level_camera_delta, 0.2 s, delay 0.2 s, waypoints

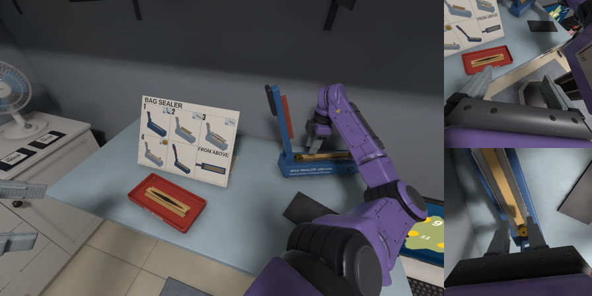R 352 478 562, 0 100 0, -13 0 -99, 33. L -314 285 165, 69 62 37, 50 -3 -87, 94. Base. Camera 1452, 0 65 76, 100 0 0

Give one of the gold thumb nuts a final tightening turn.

R627515512500457500507 L501500500 B500500500
